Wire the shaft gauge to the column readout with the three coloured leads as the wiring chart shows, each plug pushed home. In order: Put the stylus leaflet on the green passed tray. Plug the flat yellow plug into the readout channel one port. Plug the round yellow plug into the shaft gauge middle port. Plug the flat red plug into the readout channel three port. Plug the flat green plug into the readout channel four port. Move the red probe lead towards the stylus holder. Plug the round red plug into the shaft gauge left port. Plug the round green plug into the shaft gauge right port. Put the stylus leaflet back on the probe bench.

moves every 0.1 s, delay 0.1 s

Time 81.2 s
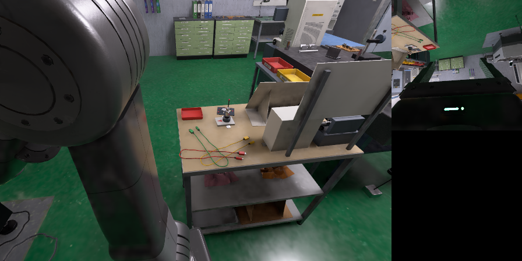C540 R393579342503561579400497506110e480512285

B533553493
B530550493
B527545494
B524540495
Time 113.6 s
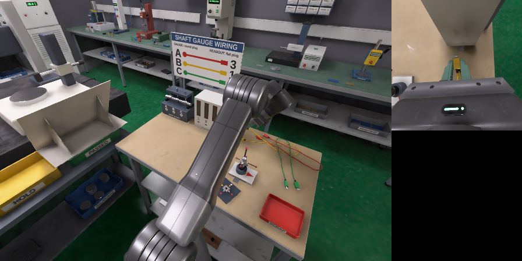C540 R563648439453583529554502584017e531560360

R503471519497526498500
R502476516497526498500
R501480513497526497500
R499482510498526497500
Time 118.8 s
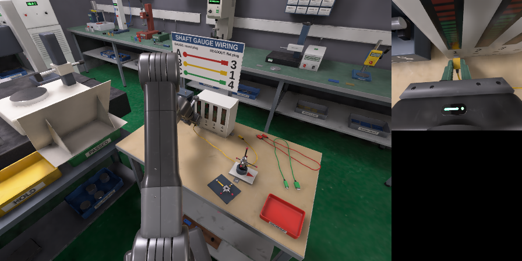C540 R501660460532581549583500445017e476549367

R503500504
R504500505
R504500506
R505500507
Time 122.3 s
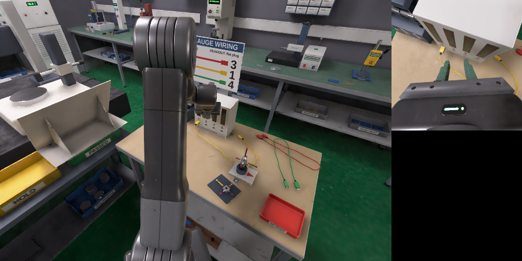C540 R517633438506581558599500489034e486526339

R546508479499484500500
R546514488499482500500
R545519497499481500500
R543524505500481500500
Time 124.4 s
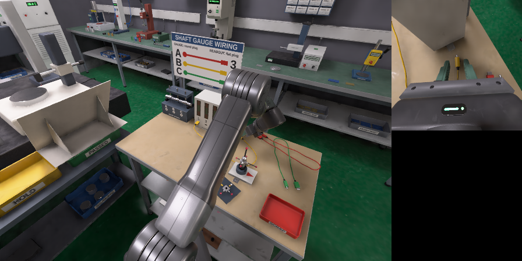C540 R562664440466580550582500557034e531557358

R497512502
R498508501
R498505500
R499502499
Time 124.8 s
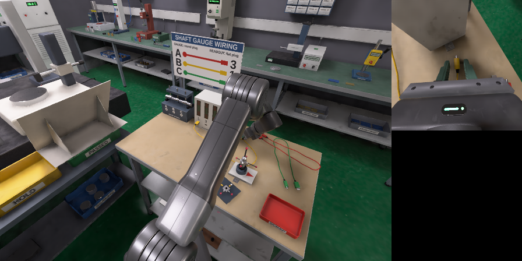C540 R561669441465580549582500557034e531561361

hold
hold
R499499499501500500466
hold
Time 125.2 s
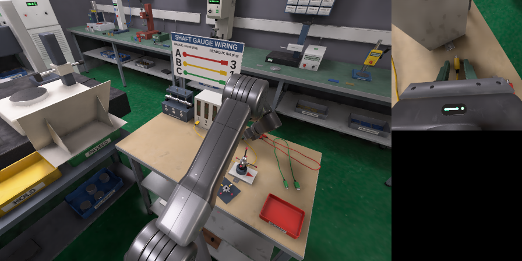C540 R561670441465580550582500557034e532561361

R500499499
hold
hold
hold
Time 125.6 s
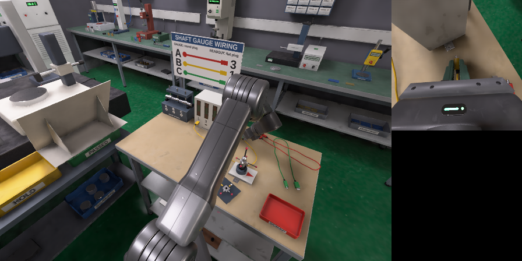C540 R561670442465579550582500557012e532562361

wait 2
R499492499499502500500
R499483500499504500500
R500473500499506499500
R500465500499509499500
R499456500499511500500
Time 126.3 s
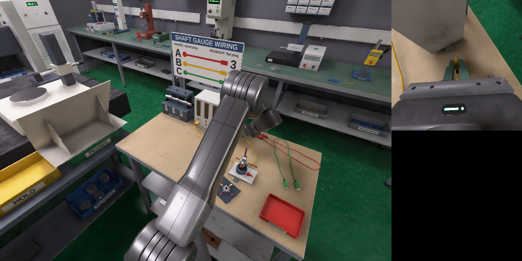C540 R561664442468580551585500552012e529557359

R499449499500513500500
R498444499500515500500
R496441501500516499500
R491441503500516499500
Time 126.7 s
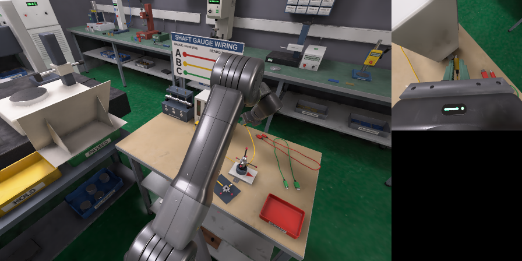C540 R561643442479580556594501535012e521544351

R485444505501516499500
R474451509501515500500
R464459514501514500500
R455471518500512500500
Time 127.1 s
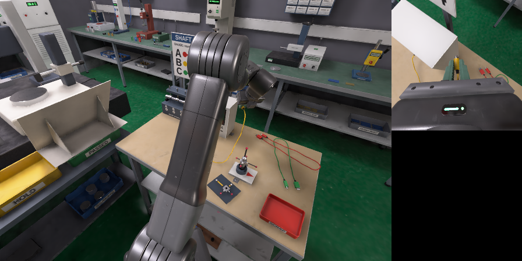C540 R554619445493580559599500512012e508532342

R450481520500510500500
R447490521500507500500
R446495521500506501500
R446498521500506501500
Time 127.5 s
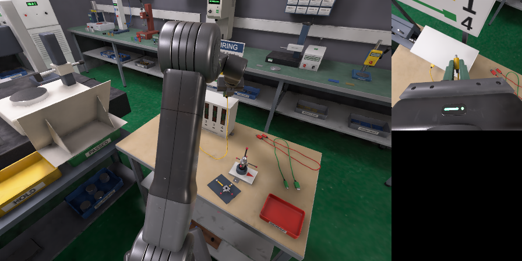C540 R534611454502580559600499497012e495528341

R445501520500505500500
R445503520501505500500
R446506519501505500500
R446511517501506500500
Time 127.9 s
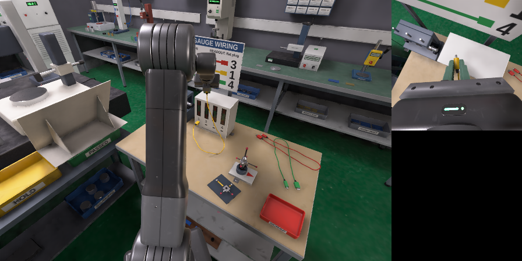C540 R510611463507581559599500488012e485530345

R447516516501507500500
R449522513500507500500
R451528510499507501500
R454534507499508501500
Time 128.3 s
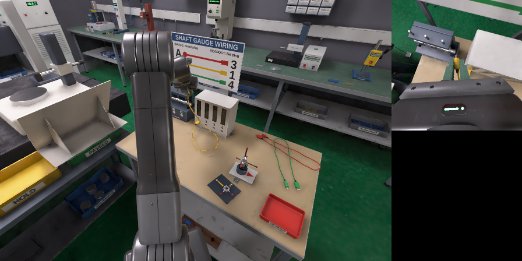C540 R488618470513580558598499479012e474535352

R458539505499509501500
R463543504499509501500
R468545506499510500500
R474545509500511500500
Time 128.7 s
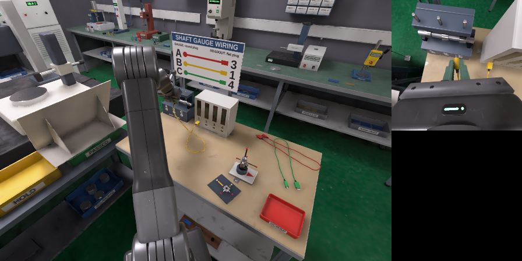C540 R470635474519582554594500466012e463544361

R481543512501511499500
R488536512502510499500
R493529512503509499500
R497521509502507499500
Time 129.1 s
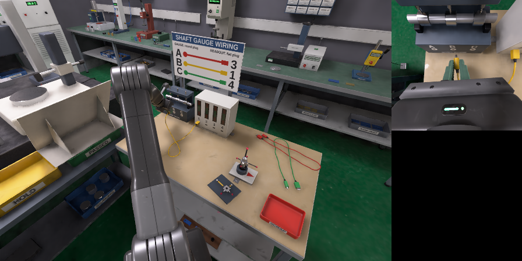C540 R461654478529581551587499451012e455559371

R498514506502504500500
R499506502502502500500
R500501500
hold
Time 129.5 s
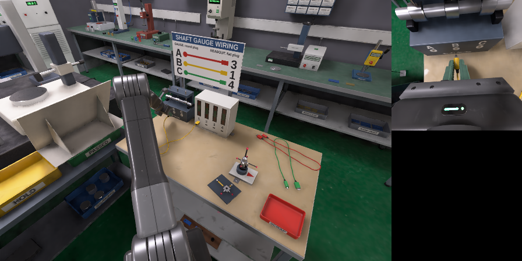C540 R460661482533579551583500445012e452566375

hold
hold
R502499500
R503499502
R504499503
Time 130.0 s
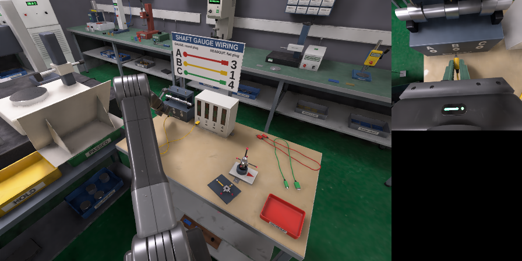C540 R460661482534579551583500445012e453566375

R504499503
R504499503
R504499504
R504499504
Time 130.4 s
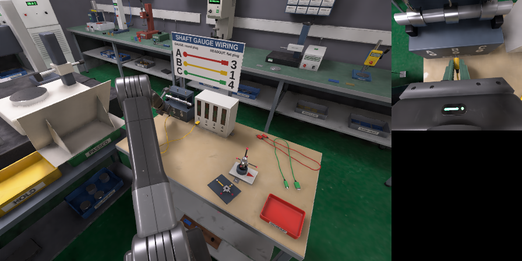C540 R462661484534579551583500445012e453568376

R503499503
R503499503
R503499504
R504499505
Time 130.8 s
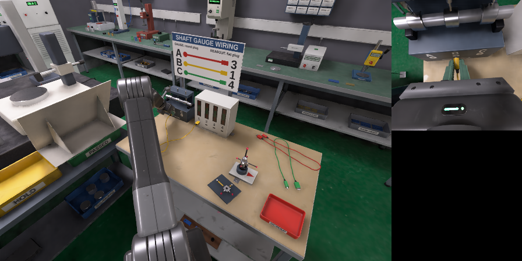C540 R463661486533580550583500445012e454569377

R504499506
R505499507
R505499507
R504499505
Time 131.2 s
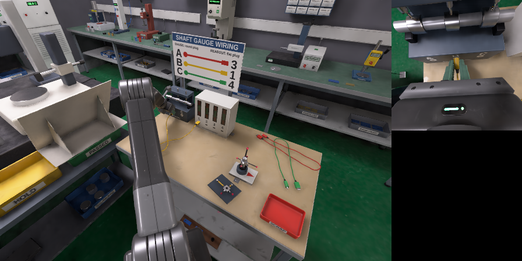C540 R464661487533580550583500445012e454570378

hold
hold
R501499501
R499499498
R499499497
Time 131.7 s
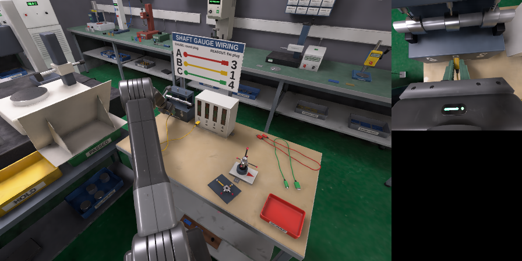C540 R464661487533580550583500445012e455571378

hold
hold
R501499499500501500521
hold
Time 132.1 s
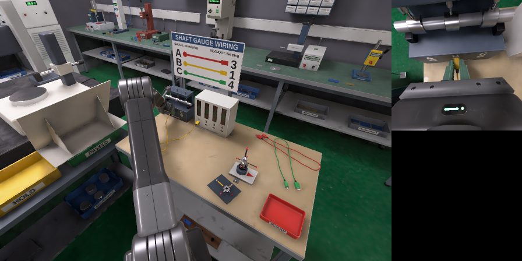C540 R463661487533579551583500445012e454570377

R501499499
hold
hold
hold
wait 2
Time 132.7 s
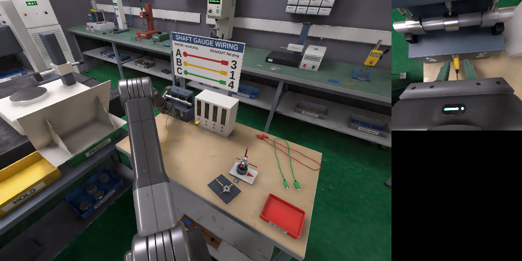C540 R464661487534579551583500444033e454570377

R499492497500499500500
R497484494
R496475491499498501500
R496468489499498501500
R499459486499498501500
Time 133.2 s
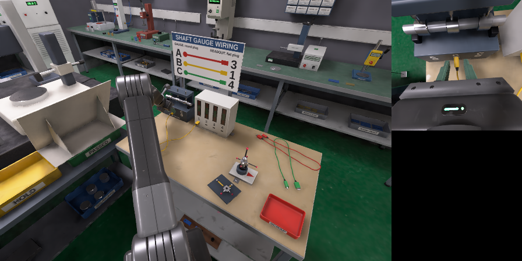C540 R462655485532580551584500446033e454565375

R503452484499497501500
R514449486498496501500
R526452490497497501500
R538459495497497501500
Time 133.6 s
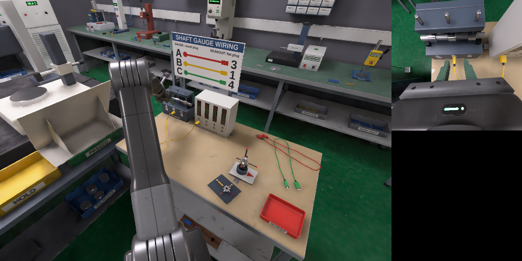C540 R464635479529581551587501450033e458551366

R546465498497497501500
R551471500498497501500
R553475499498496500500
R554478498498496500500
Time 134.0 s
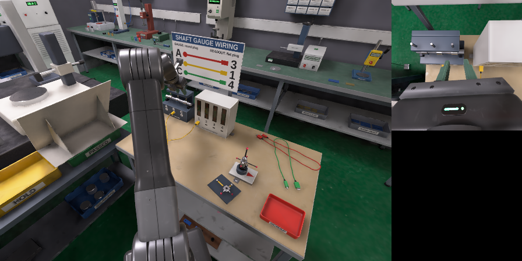C540 R483620478525584549589500454033e468544362

R555481495498495500500
R555484492498494501500
R555485488498493501500
R554487484498492500500
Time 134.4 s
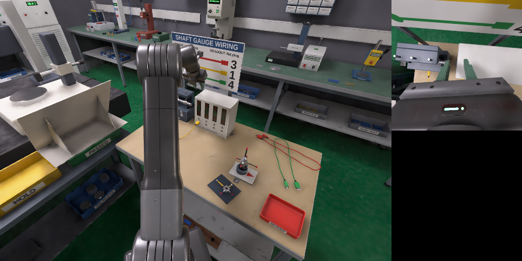C540 R507612477521585548592500461033e480541360

R554491481498491500500
R553495480498490501500
R553498479498489501500
R552504479498487501500
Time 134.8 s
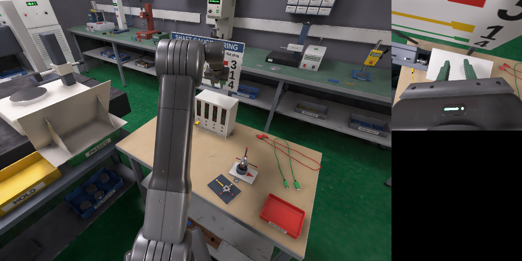C540 R530609470513587548597500474033e492538356

R551508479499486501500
R550514480500484501500
R549519482501483500500
R546527483501482500500
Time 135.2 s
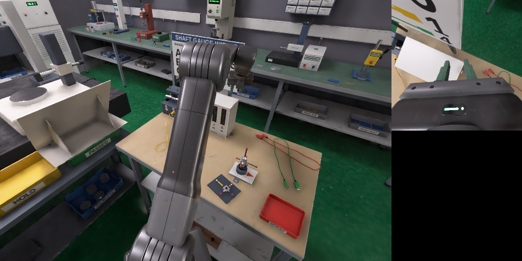C540 R553612461501588548600501495033e506540354

R542532483501481500500
R537538483502481500500
R532542483502481500500
R528545481501482500500
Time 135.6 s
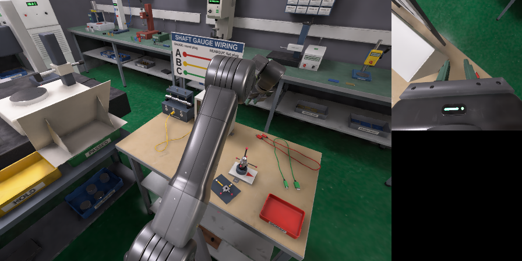C540 R571626454488587548597501523033e521549357

R526546479501484500500
R523543479501485499500
R521539479501486499500
R517533481501489500500
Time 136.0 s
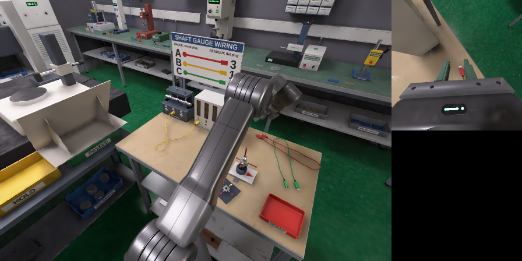C540 R583646446476586545588501547033e534561359

R514526483501492500500
R509518487500494500500
R505512490500496500500
R502506495
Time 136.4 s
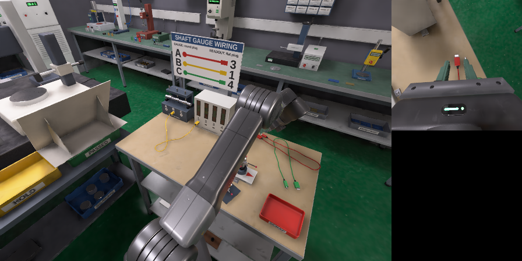C540 R589659440470586542581500558033e542570359

hold
R500499499500500500500
hold
R499499499500500500491
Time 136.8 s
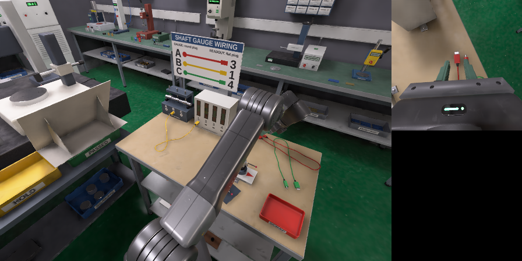C540 R590660439469586542580500560033e543571359

R497500502
R495501505
R493503507
R492504509500501500500
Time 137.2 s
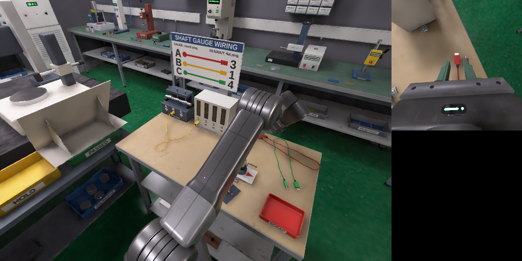C540 R589661440469586541580500560024e542571360

R492505510
R492505510
R493508508
R494510506
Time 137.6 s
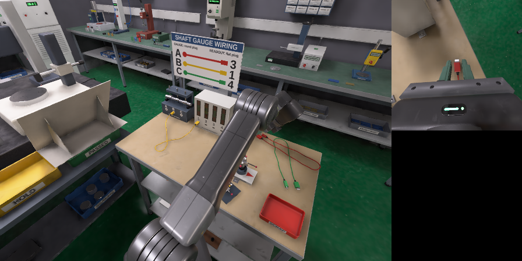C540 R586663444469586541581501559024e541574362

R496512503
R498512500
R502509494
R506504490
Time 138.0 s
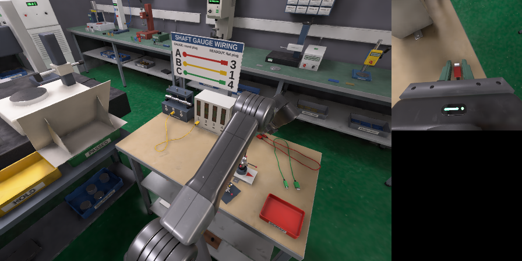C540 R584669446469586541581501559024e541577364

R507500489
R505499490
R504499492
R503499495
